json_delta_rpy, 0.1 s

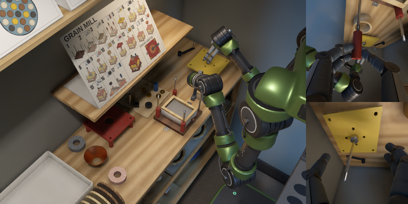R 534 -373 142, 32 -16 -93, 6 99 -15, 115, tips 0 -67 145, 12 65 147, -12 65 147. L 435 -77 227, 12 -67 -73, 99 17 0, 14, tips 0 16 145, 12 -15 147, -12 -14 147. Base. Camera -57 991 1427, 38 -53 -76, -81 -59 1

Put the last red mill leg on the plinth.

{"left": {"position": {"x": -0.1, "y": -0.2, "z": -2.5}, "grip": 0.00}}
